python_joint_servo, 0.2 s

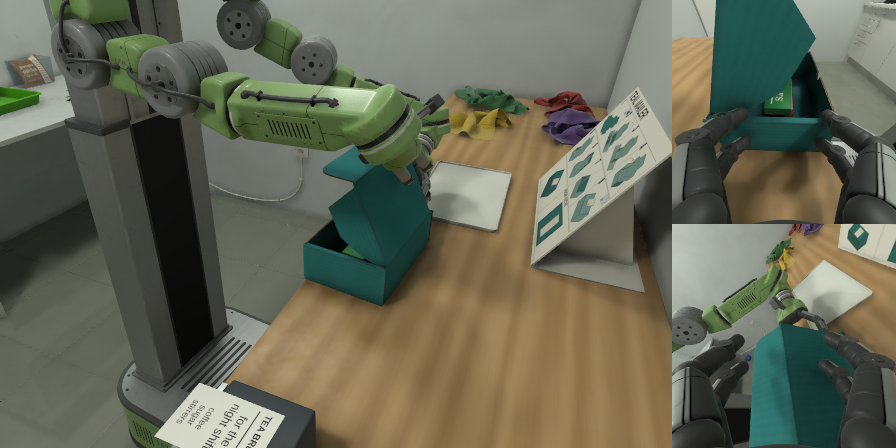R joints 0 -2 73 22 113 -133 91, 494 23 1028, -24 87 -44, 76 -12 -64, 87, tips 18 -52 146, 18 52 146, -18 51 147, -18 -52 147. L joints 22 -9 62 20 104 -126 18, 460 120 867, 0 -91 -42, -100 0 0, 80, tips 18 48 146, 18 -48 146, -18 -48 147, -18 46 146. Torso joints 755. Base. Camera 757 -691 1317, -40 76 -51, 88 48 2
right.servo_j([-0.008, -0.028, 1.279, 0.387, 1.970, -2.319, 1.591])
right.gripper.move(0.087)
right.move_thumb(0.018, -0.052, 0.146)
right.move_index(0.018, 0.052, 0.146)
right.move_middle(-0.018, 0.051, 0.147)
right.move_ring(-0.018, -0.052, 0.147)
left.servo_j([0.379, -0.157, 1.074, 0.342, 1.811, -2.200, 0.322])
left.gripper.move(0.080)
left.move_thumb(0.018, 0.048, 0.146)
left.move_index(0.018, -0.048, 0.146)
left.move_middle(-0.018, -0.048, 0.147)
left.move_ring(-0.018, 0.046, 0.146)
torso.move(0.755)
base.move(0.000, 0.000, 0.000)

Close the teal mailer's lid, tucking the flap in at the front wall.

right.servo_j([-0.043, -0.136, 1.297, 0.495, 1.890, -2.221, 1.507])
right.move_thumb(0.018, -0.051, 0.146)
right.move_ring(-0.018, -0.052, 0.146)
left.servo_j([0.376, -0.158, 1.062, 0.346, 1.798, -2.184, 0.312])
left.gripper.move(0.084)
left.move_thumb(0.016, 0.047, 0.146)
left.move_index(0.018, -0.053, 0.146)
left.move_ring(-0.018, 0.046, 0.147)
